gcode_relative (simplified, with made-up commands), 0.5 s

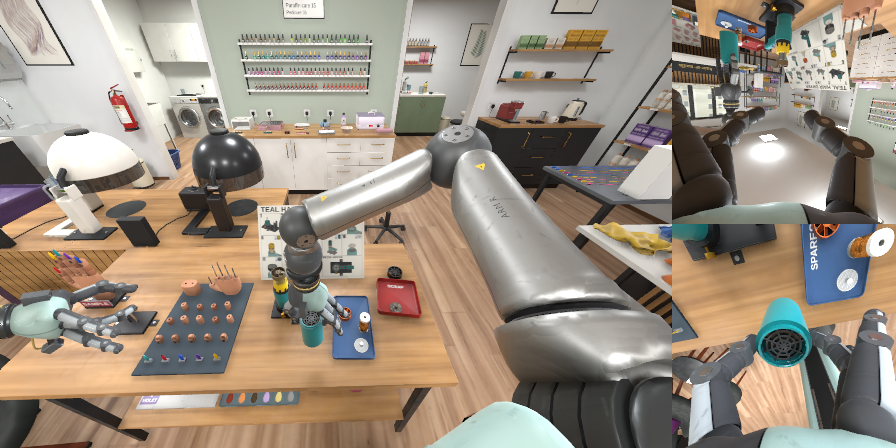R 455 -105 181, -1 -1 -100, -49 -87 1, 51, tips 0 -36 144, 23 88 141, 0 33 146, -23 77 146. L 593 267 301, 16 -93 -34, 99 17 1, 43, tips 0 32 145, 23 -103 129, 0 -29 147, -23 -103 129. Base. Head -24 36. Camera 135 -34 729, 74 -32 -59, -40 -92 0

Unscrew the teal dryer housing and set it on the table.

T1 G91 G1 X-11.9 Y-3.0 Z-82.0 A0.2 B0.1 C-4.0 S36.3
T2 G91 G1 X0.0 Y0.0 Z0.0 A0.0 B0.0 C0.0 S43.5
